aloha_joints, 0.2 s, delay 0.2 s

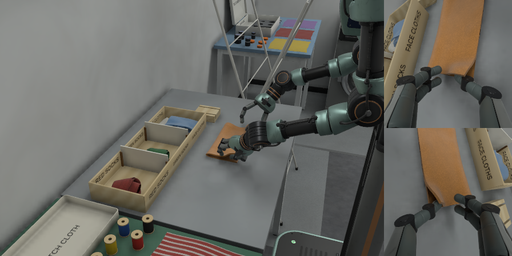R joints -17 -3 84 43 -39 -29, 411 -114 37, 54 45 -71, 83 -15 54, 22, tips 0 -20 145, 12 19 146, -12 19 147. L joints -15 0 83 46 -40 -29, 423 134 38, 54 -45 -71, -83 -14 -54, 22, tips 0 20 145, 12 -19 147, -12 -19 146. Torso joints 940. Base. Camera 139 1247 800, 31 -81 -50, -94 -35 -1
[-0.262, 0.008, 1.443, 0.796, -0.697, -0.498, 0.18, 0.000, 0.020, 0.145, 0.012, -0.019, 0.147, -0.012, -0.019, 0.146, -0.297, -0.045, 1.467, 0.749, -0.681, -0.501, 0.17, 0.000, -0.020, 0.145, 0.012, 0.019, 0.146, -0.012, 0.019, 0.147, 0.940, 0.000, 0.000, 0.000]

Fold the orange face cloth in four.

[-0.255, 0.057, 1.467, 0.794, -0.753, -0.441, 0.19, 0.000, 0.021, 0.145, 0.012, -0.021, 0.147, -0.012, -0.020, 0.146, -0.300, 0.011, 1.506, 0.743, -0.737, -0.450, 0.21, 0.000, -0.022, 0.145, 0.012, 0.021, 0.146, -0.012, 0.021, 0.147, 0.940, 0.000, 0.000, 0.000]
